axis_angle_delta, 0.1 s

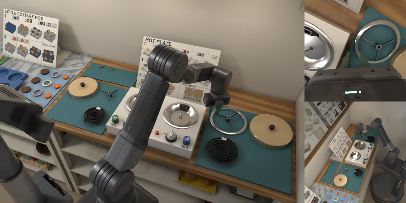R 646 -90 84, 0 0 -100, 74 -68 0, 27. Base. Camera -202 -392 1019, 55 44 -71, 62 -79 -1

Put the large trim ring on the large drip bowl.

position: 0.4 -0.6 -2.8; rotation: 0.14 -0.38 0.92 1.1
base: 0.0 0.0 0.0
